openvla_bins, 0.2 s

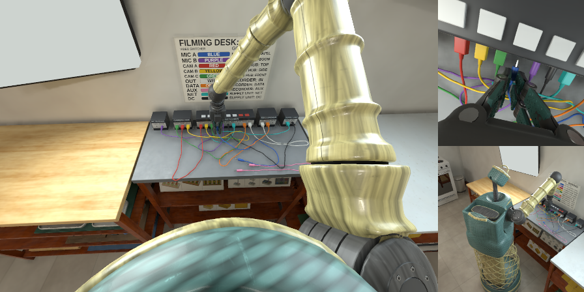R -8 -98 955, 0 65 76, 100 -4 4, 11. Base. Head -24 49. Camera 703, 0 -66 -75

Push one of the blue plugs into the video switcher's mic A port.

128 125 130 128 128 128 1 128 128 128 128 128
